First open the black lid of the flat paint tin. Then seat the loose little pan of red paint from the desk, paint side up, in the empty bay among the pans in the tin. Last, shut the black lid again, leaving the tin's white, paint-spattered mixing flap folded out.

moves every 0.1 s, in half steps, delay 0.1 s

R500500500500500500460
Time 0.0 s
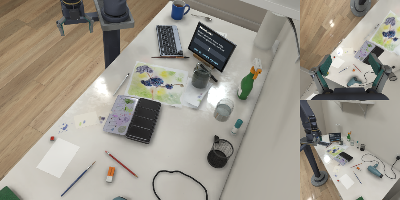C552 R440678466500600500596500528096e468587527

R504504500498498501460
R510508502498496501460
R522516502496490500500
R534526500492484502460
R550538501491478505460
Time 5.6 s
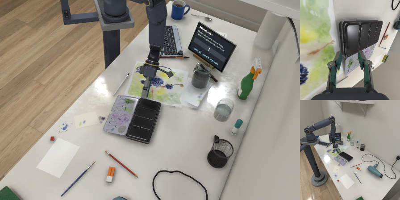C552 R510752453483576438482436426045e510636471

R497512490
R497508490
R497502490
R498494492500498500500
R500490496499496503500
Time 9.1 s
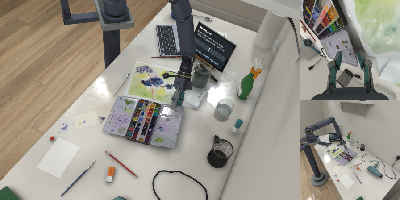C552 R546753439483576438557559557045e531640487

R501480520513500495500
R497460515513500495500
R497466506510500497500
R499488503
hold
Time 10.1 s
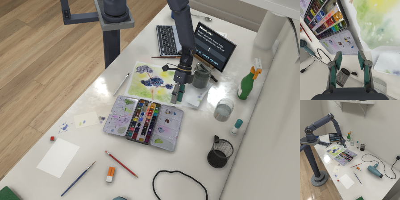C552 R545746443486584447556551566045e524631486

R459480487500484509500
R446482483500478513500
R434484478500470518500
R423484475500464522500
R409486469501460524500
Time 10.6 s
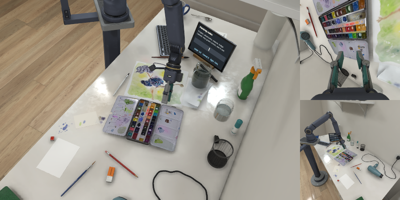C552 R531740438487582444533557575036e519624485

R399488467501460524500
R392490467500460525500e438484467
R391490465501458527500e429488463
R391492465502458526500
R388496464502458526500
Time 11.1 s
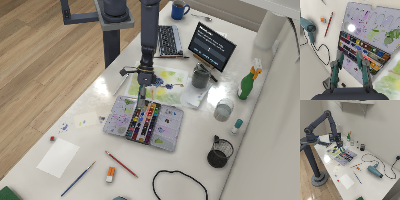C552 R502737429491580441487558580036e504619478

R388498464500458525500
R389498466500458525500
R388498464502458526500e414504478
R390500463502460526500e409506482
R389502466501460527500
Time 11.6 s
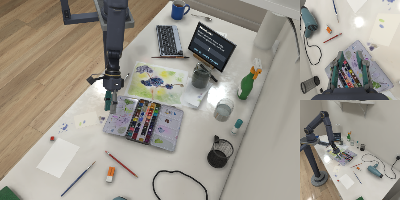C552 R470737419496579439443548567036e481619470

R389504466501458527500
R391506465502458526500
R394508466502458526500
R402510468501460527500e414524505
R411512472500460525500e418528507
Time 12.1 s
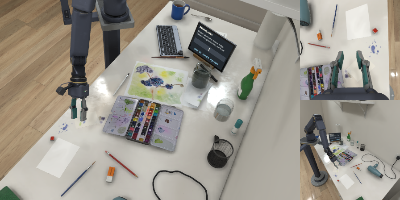C552 R440739409500580440412528537036e456623468

R422512476501458524500
R430514478501460524500
R441516482502464521500
R451518485501470520500
R465518489501478515500
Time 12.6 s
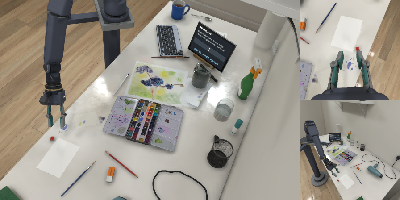C552 R420743403504581442400507502036e436632471

R476518492501484511500
R486516496500490504500
R495512498
hold
R500502500
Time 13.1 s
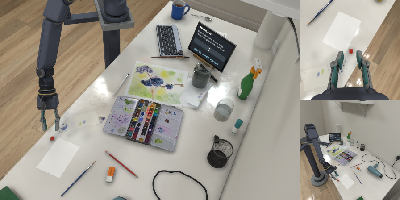C552 R415747401506582443400501491036e433638469

R500500500501500502500
hold
hold
R500506496
R499514489
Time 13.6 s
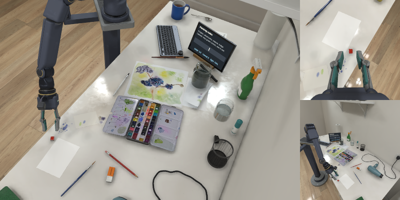C552 R415747401505582443400500491036e433638469

R499524485
R499530480
R498532483
R498528488498498501500
R500520491
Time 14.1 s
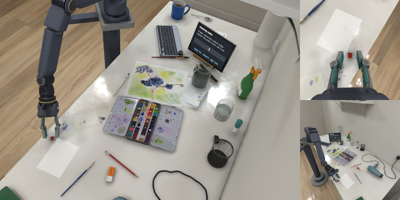C552 R415755397505582443400500491036e433645466

R501512497
R500506500
hold
hold
R500500500500500500464
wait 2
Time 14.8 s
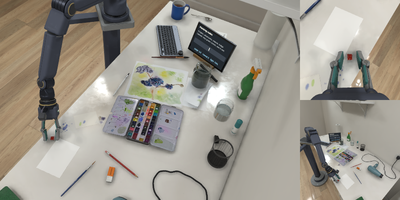C552 R415757396505582443400500490036e433649465

hold
hold
hold
hold
hold
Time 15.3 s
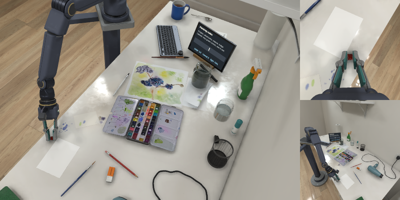C552 R415757396505582443400500490015e433649465

hold
hold
hold
hold
R500494500
R503486501
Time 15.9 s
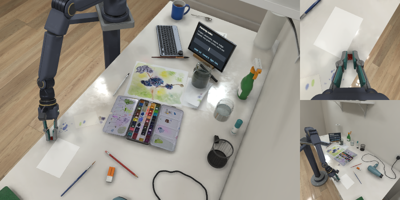C552 R415757396505582443400500490015e433649465

R512476505503504496500
R522466511504510495500
R539462518510520493500
R556464525515530490500
R572468534518538486500e545440508
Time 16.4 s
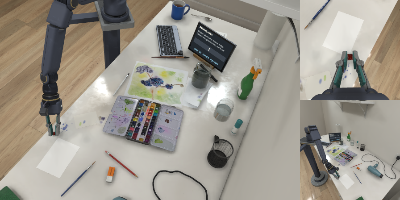C552 R420750399503584445400503499015e437640466

R588472542518546486500e544442511
R599478547519552488500e568446505
R607482552519554488500e582454502
R609488553519554490500e585464503
R608492551516554492500e582474504
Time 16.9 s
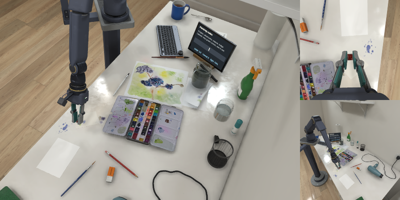C552 R444742410493592461411512543015e455624468

R609496553515556494500
R608498550514556497500
R608502551512556498500
R608504551509556500500
R608506550508556503500
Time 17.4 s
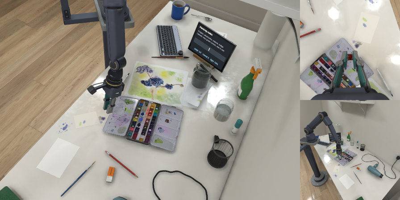C552 R474740424481596480446507584015e478619470

R604510547509556504500
R593514544506556508500
R582516540506556511500
R570520533503552510500
R557522526503544510500
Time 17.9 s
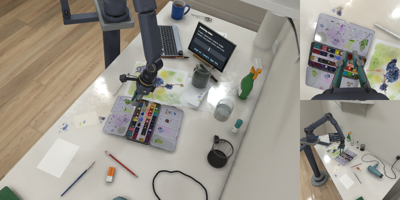C552 R501743437469595499498500600015e499625471

R543524521502534508500
R530524514501524506500
R514520506499512503500
R505514502
R503508501
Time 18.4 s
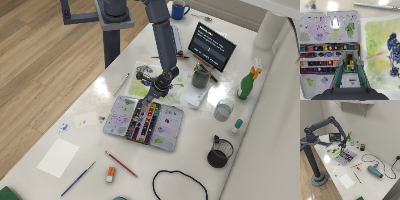C552 R512749442464593510527500596015e508634470

R502502499500500500500
hold
hold
R496510497499500498500
R493520495498500496500
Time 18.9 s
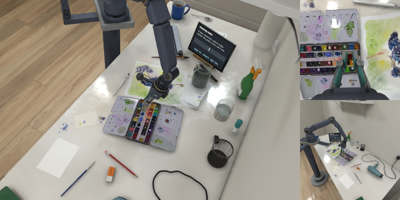C552 R512750442464593510527500596015e509635470

R493520495
R496516497
R497510499
R496506502
R493502504
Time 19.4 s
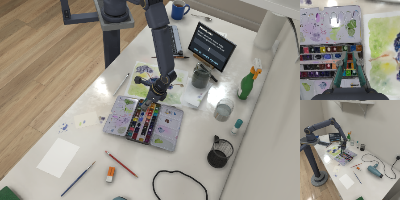C552 R511755441465593509527500596015e508638469

R492500502502500504500
R497504499505500513500
R502508499506500524500
R506508499509500529500
R506508499508500528500
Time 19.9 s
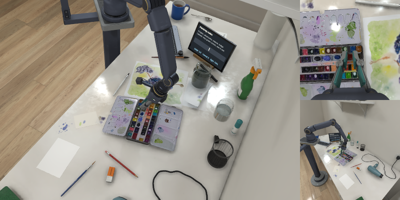C552 R510756441456589512527500596015e512643469

R504506500504498516500
R502504499501498506500
R500504500500500500500
hold
R500504500499500498510
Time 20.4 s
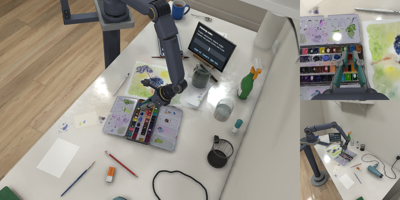C552 R511757441444581516527500596014e517651470

R500504500499500498507
hold
hold
hold
R500500500
R500498500
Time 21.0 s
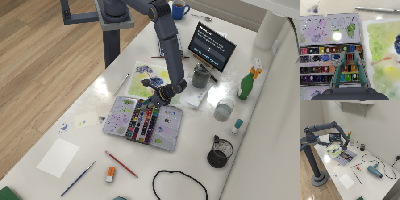C552 R511757441445582515527500596022e517651469

R500494500
R502488499
R508480498
R518472495496504500500
R540470490482520496500
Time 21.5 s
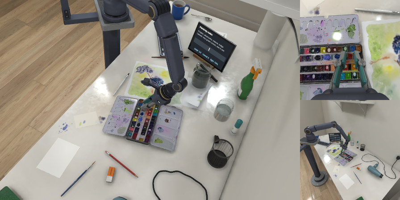C552 R512754441445582515527500596022e517649470

R561474488467536493500
R571482485455550488500
R575490483448560482493
R577496482446568479500
R577500482448570475500
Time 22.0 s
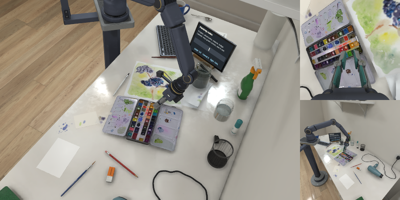C552 R528748437457590505561526575022e522643476

R577506482454570472500
R575512483457570471500
R567520485460572467500
R556526486463568465500
R534526491474552473500
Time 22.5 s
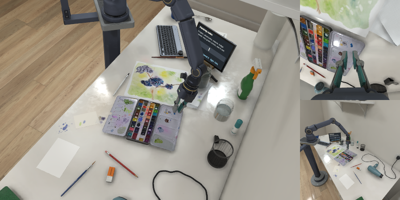C552 R549751433479597485597522505015e531643485

R516520496485534481500
R504520500492518489500
R500520500
R500516500
R500508500500498500486
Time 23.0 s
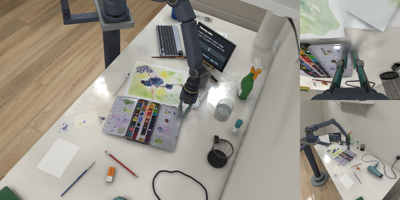C552 R553757431488596476596505474015e534647488

R498504501
hold
hold
hold
hold
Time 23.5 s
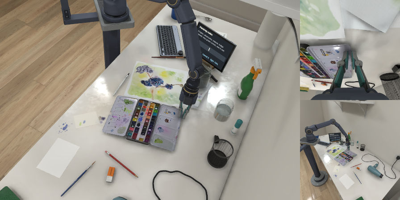C552 R553758431488596476597505474005e534647488

hold
hold
hold
hold
R500496500499502494500
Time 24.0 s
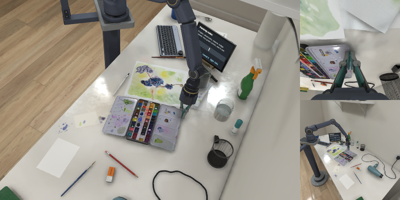C552 R553758432489596476597505475001e534647488

R500488500497502486500
R497476499494500476500
R494464501490500464500
R486452503487502450500
R478446505486502439500
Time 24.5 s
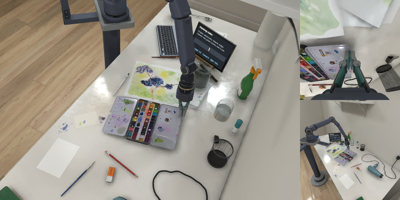C552 R553753432507595471596485475001e528637485

R470446507485500438500e334458413
R466446509484500436500e326492418
R460450510482500432500e324526428
R452456512482500432500e330556440
R446466513482500432500e341584455
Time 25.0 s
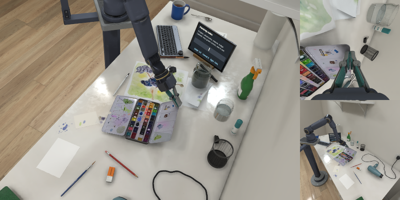C552 R544738434559568457569429482001e484630464

R442474515482500432500e354604473
R438482515484500436500e374610488
R434492517486500444500
R435502518487500455500
R439508517489500463500
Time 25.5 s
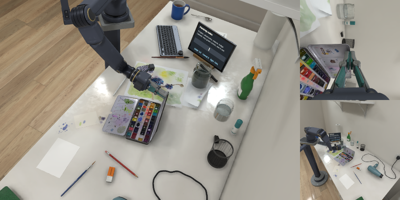C552 R528731438585515450515401496001e447656458

R448512514491500471500
R458516511493500479500
R472514508497500486500
R484510504498502492516
R494506501
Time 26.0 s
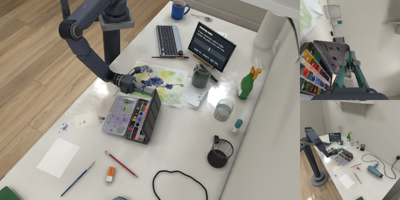C552 R515734442586488451488401503001e435673462

R498504501500500500500
hold
hold
hold
R499500498501500502500
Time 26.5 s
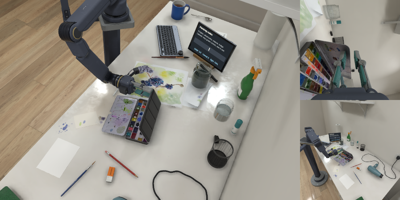C552 R514735442586486451486401504022e435675462

R497500499502500508500
R494500501503500514500
R482504505508500528500
R472512508511500542500
R471522509514500552500
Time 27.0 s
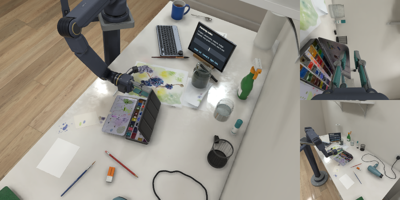C552 R512735443587499450499400500022e435667462

R470530507516500555500
R472536508514500552500
R476540506512500544500
R480542506508500532500
R484540504506500524500
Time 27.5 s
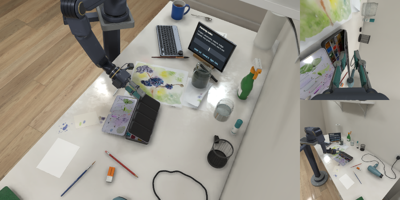C552 R504744445576545453545411488022e442647462

R490530503504500516500
R492518502503500510500
R488510502
R481506503501500502500
R476500506
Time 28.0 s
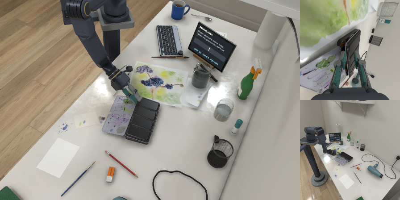C552 R500751446569556455557419485022e446647460

R474492507
R484492504
R496498502
hold
hold
R495488503505502509500
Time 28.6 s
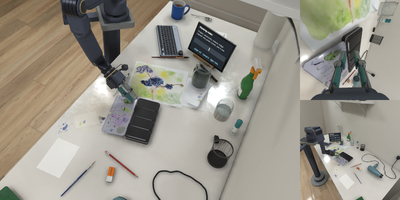C552 R495750447569557455557419485022e443645462

R487474505511500517540
R482458505515500524540
R480442506518500526540
R485434506519500528540e551384559
R490438503518500526540e547400563
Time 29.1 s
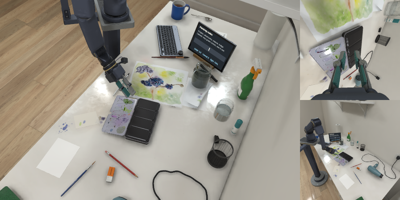C552 R492741448558572462569432477028e450626468

R495452503512500519540
R497470499506500511540
R500486500503500505540
R500496500501500502535
hold
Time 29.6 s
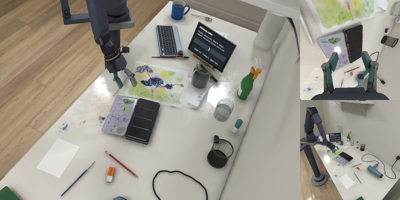C552 R490730449545584469579446470070e457609480

hold
hold
hold
hold
hold
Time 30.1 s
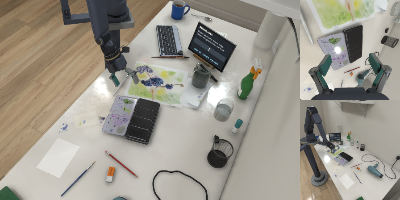C552 R490730449546584470579446470096e457609480

hold
hold
hold
hold
hold
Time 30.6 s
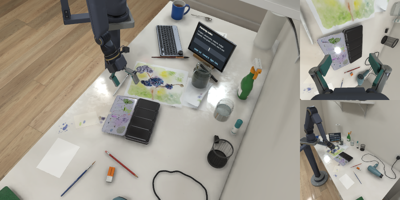C552 R490730449546584470579446470096e457609480

hold
hold
hold
hold
hold
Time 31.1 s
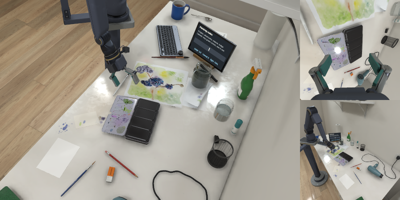C552 R490730449546584470579446470096e457609480

done
